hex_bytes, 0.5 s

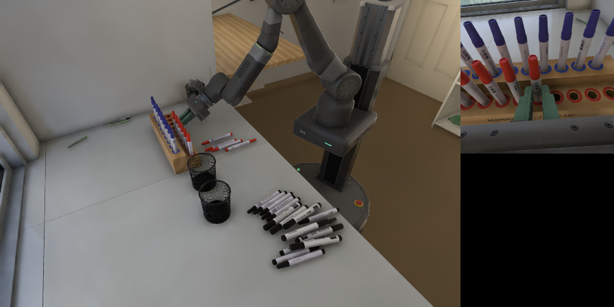R -225 602 882, -77 50 -39, -45 -1 89, 12. Base. Camera 1503, -3 65 76, 100 4 0

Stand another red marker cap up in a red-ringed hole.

8078007FB80781780AC01800800800
